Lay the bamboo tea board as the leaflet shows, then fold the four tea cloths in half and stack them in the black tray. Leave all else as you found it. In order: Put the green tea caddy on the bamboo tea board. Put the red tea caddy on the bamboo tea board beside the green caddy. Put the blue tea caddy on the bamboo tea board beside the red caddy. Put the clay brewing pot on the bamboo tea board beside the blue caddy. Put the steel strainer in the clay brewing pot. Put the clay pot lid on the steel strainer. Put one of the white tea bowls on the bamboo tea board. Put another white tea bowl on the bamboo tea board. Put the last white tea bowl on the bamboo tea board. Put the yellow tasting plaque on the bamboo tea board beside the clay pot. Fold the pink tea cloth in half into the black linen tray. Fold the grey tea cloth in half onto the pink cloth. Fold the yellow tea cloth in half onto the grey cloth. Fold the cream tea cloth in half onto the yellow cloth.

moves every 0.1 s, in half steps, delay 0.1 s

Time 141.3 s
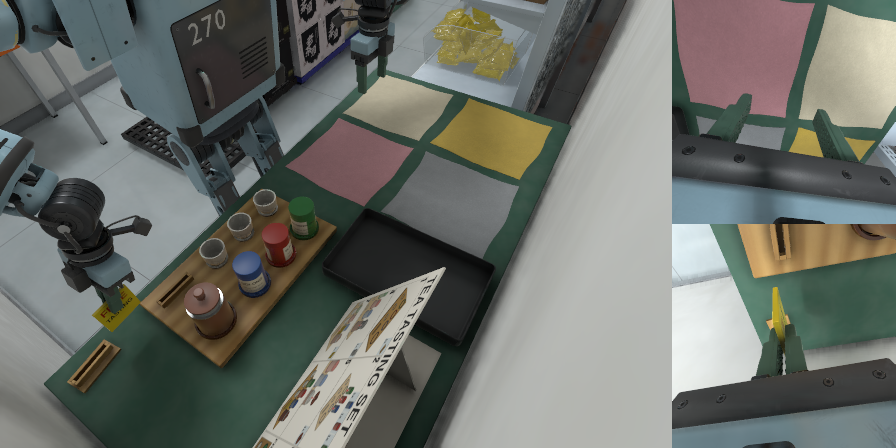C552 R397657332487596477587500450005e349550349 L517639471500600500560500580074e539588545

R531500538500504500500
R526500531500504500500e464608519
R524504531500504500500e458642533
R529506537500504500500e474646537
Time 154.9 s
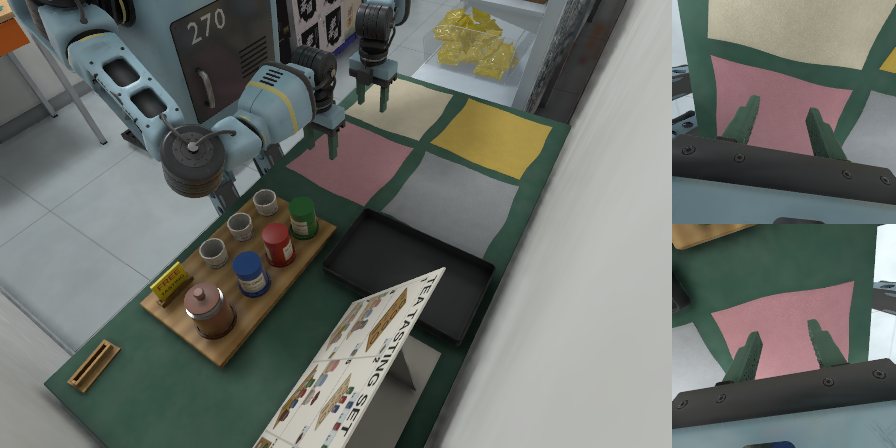C552 R486659430500600500419500558055e439608370 L517658475500600500582500443056e537590548

R499526494 L500528500
R501534494 L498536500
R501540494502498500500 L498542500
R501542494 L500544498
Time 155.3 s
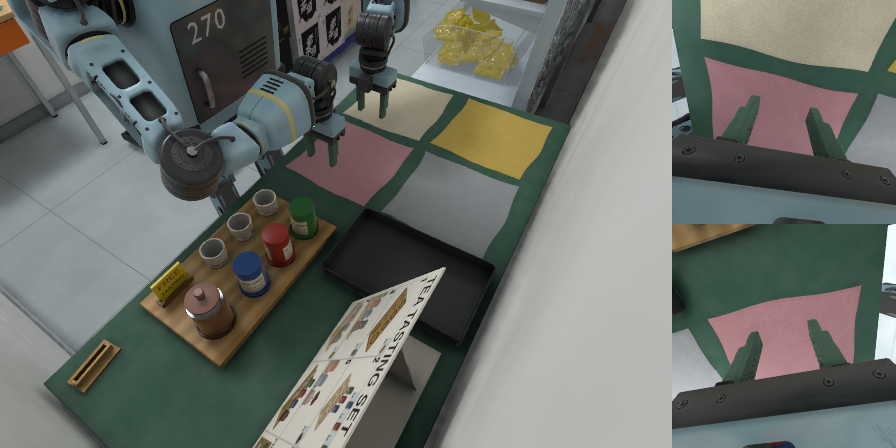C552 R486664429500600500419500558055e437610370 L517664474500600500581500442056e537593547

R499542494500500500500 L500542500
R500538496 L500538500
R502534498 L500534500
R500528500 L500528498
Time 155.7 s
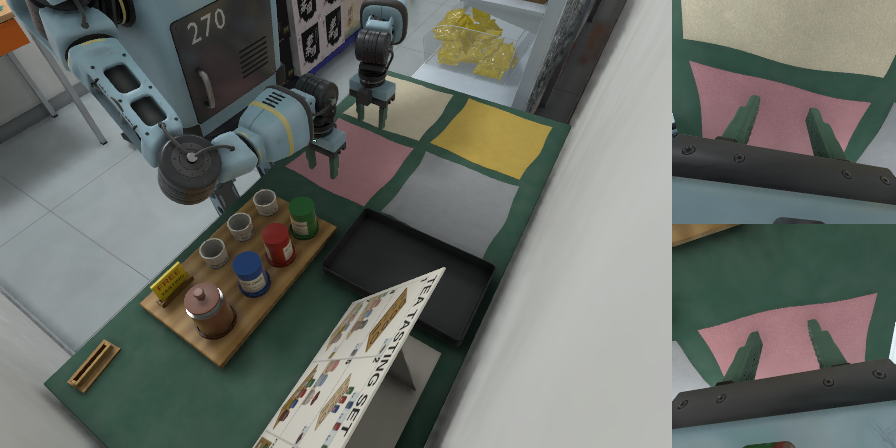C552 R486673428500600500418500558055e435613371 L517673474500600500581500442056e536597546

R500522500 L500522500
R500516500 L500516500
R500510502 L500510500
hold
